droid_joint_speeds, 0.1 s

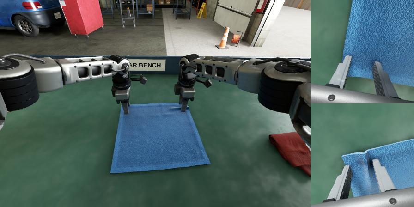R joints 87 11 -107 43 -79 75 -62, 593 -127 234, 0 0 -100, -100 -6 0, 39. L joints 88 15 -108 53 -81 75 -49, 576 128 238, 0 0 -100, -100 -6 0, 40. Torso joints 362. Base. Head 0 41. Camera 123 0 662, 75 0 -66, 0 -100 0

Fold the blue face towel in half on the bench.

[0.00, -0.01, 0.00, -0.03, 0.00, 0.00, -0.01, 0.68, 0.00, 0.01, 0.00, 0.02, 0.00, -0.01, 0.01, 0.67, 0.000, 0.000, 0.000, 0.00, 0.00, 0.00]
